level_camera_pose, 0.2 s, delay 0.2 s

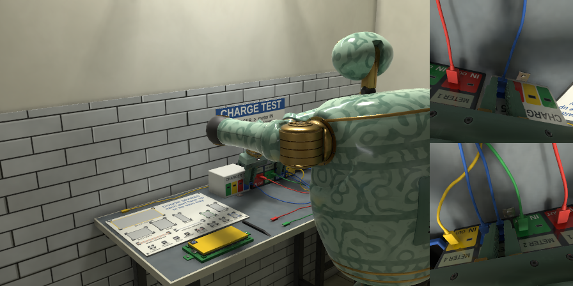R 254 551 1608, -15 97 20, -79 0 -61, 11. L 116 552 1500, -15 97 20, -79 0 -61, 15. Base. Camera 604, -1 26 97, 100 3 0
R564638652485597520421500439011 L529638625485597520421500439015 B500500500

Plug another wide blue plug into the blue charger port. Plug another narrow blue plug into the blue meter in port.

R564638652484597521421500439026 L529638625484596521421500439030
